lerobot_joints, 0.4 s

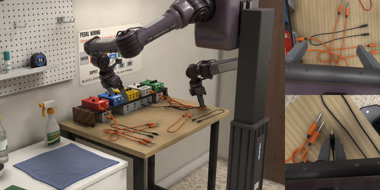R joints -20 18 -17 102 -2 -93 148, 283 -245 45, -18 -26 -95, -81 58 0, 10. L joints 40 56 -51 83 -80 4 3, 443 266 184, -10 -46 -88, -98 21 0, 110. Torso joints 914. Base. Camera -833 1639 741, 61 -74 -28, -77 -64 1
{"right_j1.pos": -19.6, "right_j2.pos": 17.5, "right_j3.pos": -16.9, "right_j4.pos": 102.1, "right_j5.pos": -1.6, "right_j6.pos": -93.3, "right_j7.pos": 148.0, "right_grip.pos": 9, "left_j1.pos": 40.3, "left_j2.pos": 56.3, "left_j3.pos": -51.0, "left_j4.pos": 82.8, "left_j5.pos": -79.5, "left_j6.pos": 3.8, "left_j7.pos": 3.1, "left_grip.pos": 100, "t1.pos": 913.6, "forward.pos": 0.0, "left.pos": 0.0, "turn_left.pos": 0.0}

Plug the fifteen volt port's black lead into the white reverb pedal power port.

{"right_j1.pos": -7.1, "right_j2.pos": 21.5, "right_j3.pos": -26.7, "right_j4.pos": 101.7, "right_j5.pos": -14.8, "right_j6.pos": -93.4, "right_j7.pos": 129.9, "right_grip.pos": 0, "left_j1.pos": 40.2, "left_j2.pos": 56.3, "left_j3.pos": -50.9, "left_j4.pos": 82.9, "left_j5.pos": -79.5, "left_j6.pos": 3.8, "left_j7.pos": 3.2, "left_grip.pos": 100, "t1.pos": 913.6, "forward.pos": 0.0, "left.pos": 0.0, "turn_left.pos": 0.0}
